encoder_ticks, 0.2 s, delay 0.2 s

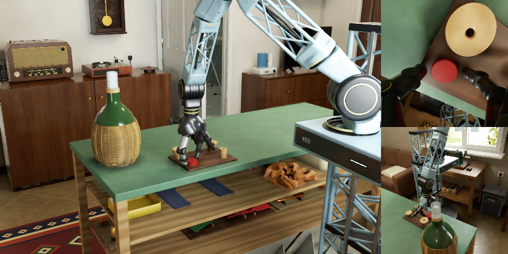R joints 32 44 -31 118 45 31 51, 365 -468 31, 0 0 -100, -84 -54 0, 62, tips 0 -43 175, 30 123 159, 0 41 178, -30 123 159. Torso joints 509. Base. Camera 992 850 612, -41 -86 -30, -90 43 -1
2413,2549,1696,3388,2559,2399,2630,62,0,-43,175,30,123,159,0,41,178,-30,123,159,509,0,0,2048

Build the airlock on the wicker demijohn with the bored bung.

2415,2549,1698,3390,2561,2398,2628,40,0,-36,176,30,126,157,0,36,178,-30,125,157,509,0,0,2048
